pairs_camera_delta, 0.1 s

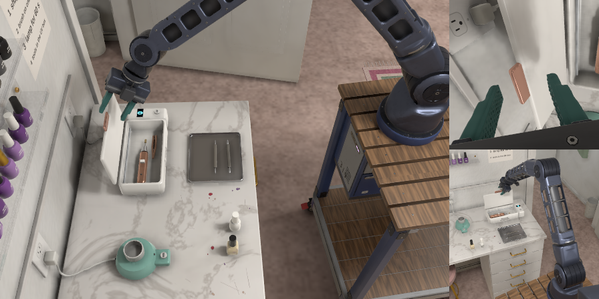R -310 -105 1296, -53 69 50, 84 31 46, 52. Camera 1198, 0 -60 -80

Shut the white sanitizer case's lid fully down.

position x=-8 y=+14 z=+11
